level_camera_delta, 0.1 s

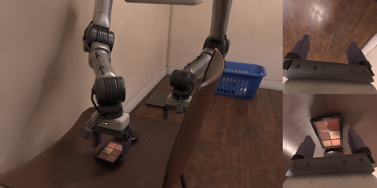R -76 413 589, 1 100 0, -93 1 36, 85. L 164 473 862, 0 100 0, -93 0 35, 94. Camera 904, 1 39 92, 100 -3 0

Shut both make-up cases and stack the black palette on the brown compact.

R501513500500500500500 L500500500
